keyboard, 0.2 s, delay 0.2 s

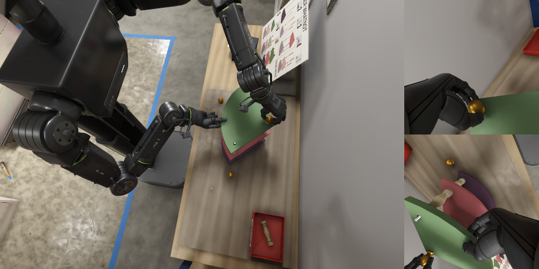R 22 705 304, 100 -3 8, 2 100 8, 7, tips 13 31 103, 19 50 105, 5 51 104, -9 36 47, -18 35 43. L 179 678 293, -1 100 1, -91 -2 42, 19, tips 13 -22 104, 20 -54 105, 5 -54 105, -8 -33 52, -17 -33 46. Base. Camera 941, -8 94 34, 100 8 0

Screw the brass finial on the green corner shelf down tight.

R> x7 L> a1 f1 e20 x15 ring 0 0 -1 little 0 0 -2
